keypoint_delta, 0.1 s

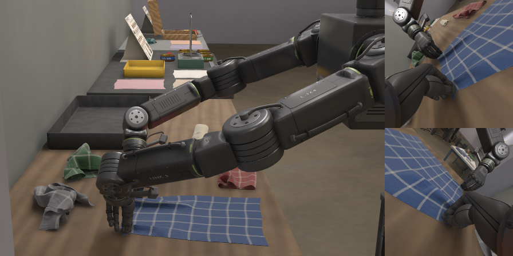R -133 557 1308, 0 100 -5, 4 -5 -100, 0, tips 11 38 104, 18 40 105, 4 40 105, -11 38 102, -23 40 92. L -142 557 1123, -1 100 4, 4 5 -100, 0, tips 13 -38 105, 18 -43 106, 6 -38 105, -10 -38 102, -23 -40 92. Base. Camera 570, 0 27 96, 100 -1 0

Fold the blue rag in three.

R499502501503500502502500502t501498499i499504500m500505500r500506500l499508500 L500503499502500499502500499t500500498i500499499m498495499r500493500l499493500 B500500500
